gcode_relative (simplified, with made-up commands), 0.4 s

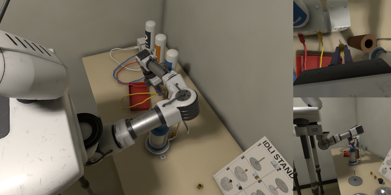R 643 277 115, 28 -26 -92, 6 -95 29, 12. Base. Camera 287 -384 968, 25 59 -77, 93 -38 2

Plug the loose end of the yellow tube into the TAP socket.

G91 G1 X15.8 Y-11.6 Z-54.1 A-1.5 B0.2 C-2.9 S0.1
